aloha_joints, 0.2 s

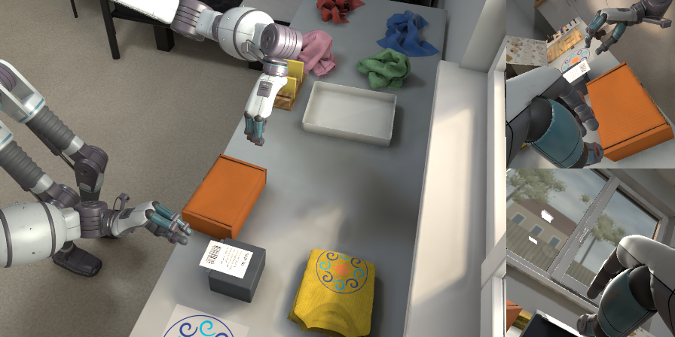R joints 54 62 -71 112 -71 -65 125, 702 -299 853, 92 -1 -39, 39 0 92, 14, tips 21 33 153, 23 82 155, 9 54 93. L joints 81 23 -43 80 79 -87 -50, 787 34 922, 0 0 -100, 1 100 0, 20, tips 21 -38 153, 30 -78 155, 6 -78 154. Torso joints 448. Base. Camera 1067 -850 1830, -21 63 -75, 95 32 0
[1.412, 0.397, -0.742, 1.402, 1.384, -1.524, -0.872, 0.17, 0.021, -0.038, 0.153, 0.030, -0.078, 0.155, 0.006, -0.078, 0.154, 0.939, 1.088, -1.243, 1.951, -1.241, -1.133, 2.178, 0.12, 0.021, 0.033, 0.153, 0.023, 0.082, 0.155, 0.009, 0.054, 0.093, 0.448, 0.000, 0.000, 0.000]

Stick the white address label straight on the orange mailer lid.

[1.411, 0.397, -0.743, 1.401, 1.383, -1.523, -0.872, 0.16, 0.021, -0.039, 0.153, 0.030, -0.078, 0.154, 0.006, -0.078, 0.154, 0.938, 1.056, -1.264, 1.891, -1.310, -1.168, 2.235, 0.13, 0.021, 0.032, 0.154, 0.022, 0.083, 0.155, 0.009, 0.054, 0.093, 0.448, 0.000, 0.000, 0.000]
